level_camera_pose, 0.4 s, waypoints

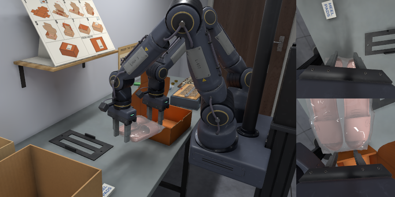R 45 486 969, 1 100 0, -72 0 69, 50. L -84 484 833, -1 100 -2, -72 0 69, 50. Base. Camera 613, 1 37 93, 100 -3 0
R511622492501600500428500569050 L479621458499600498428500569050 B500500500

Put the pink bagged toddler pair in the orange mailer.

R521621512500600500423500564050 L492620478500600500423500564050
